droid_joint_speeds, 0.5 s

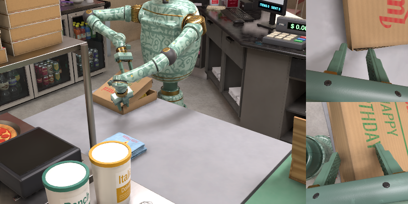R joints 95 48 -121 141 54 -48 29, 310 -73 985, 20 54 -82, 97 1 24, 65. L joints 76 14 -88 36 140 -104 -53, 538 143 905, -34 -32 -88, -93 28 25, 36. Torso joints 392. Base. Camera 1730 1556 1810, -64 -64 -43, -70 71 -1

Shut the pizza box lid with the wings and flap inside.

[-0.16, 0.01, 0.02, 0.02, -0.25, -0.11, 0.10, 0.41, 0.00, 0.00, 0.00, 0.00, 0.00, 0.00, 0.00, 0.67, 0.000, 0.000, 0.000, 0.000]
